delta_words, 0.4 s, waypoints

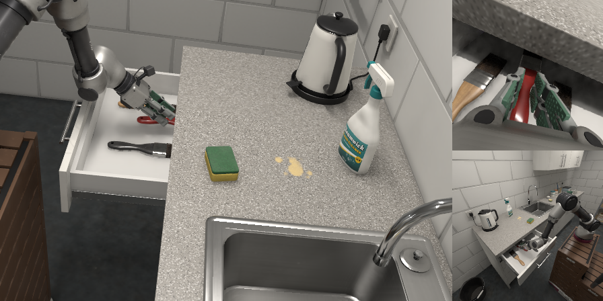R -43 977 1354, 76 64 11, 15 -1 -99, 22. Camera 1186, 9 62 78, 99 -14 0

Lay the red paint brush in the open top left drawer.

R right 31 down 24 near 1 tipaway 1 cw 4 tipright 1 close 22
